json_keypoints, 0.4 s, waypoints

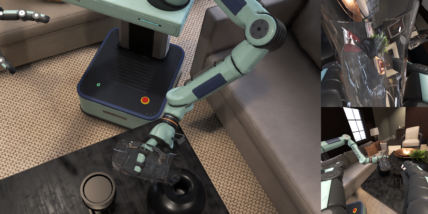R 571 -129 1027, 12 98 -17, 95 -16 -28, 152, tips 0 -92 177, 15 90 178, -15 90 178. L 739 323 774, 97 -9 -22, 17 -38 91, 72, tips 0 50 176, 15 -40 176, -15 -48 177. Camera 1118 418 1838, -51 -11 -85, -33 94 8
{"right": {"points": [557.0, -246.5, 1047.2, 489.3, -115.3, 1050.6, 652.5, -143.0, 1002.9], "thumb": [0.0, -91.8, 176.7], "index": [15.2, 90.1, 178.2], "middle": [-15.2, 90.1, 178.2]}, "left": {"points": [622.1, 333.9, 801.1, 746.5, 305.5, 816.1, 730.8, 340.5, 732.8], "thumb": [0.0, 50.2, 176.1], "index": [15.2, -40.1, 176.2], "middle": [-15.2, -47.9, 176.7]}}

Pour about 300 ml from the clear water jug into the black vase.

{"right": {"points": [556.0, -246.8, 1047.6, 488.3, -115.6, 1051.0, 651.6, -143.3, 1003.5]}, "left": {"points": [621.7, 332.9, 797.3, 744.9, 307.8, 803.7, 730.0, 332.9, 733.0], "thumb": [0.0, 32.2, 174.0], "index": [15.2, -29.2, 175.4], "middle": [-15.2, -38.5, 176.8]}}
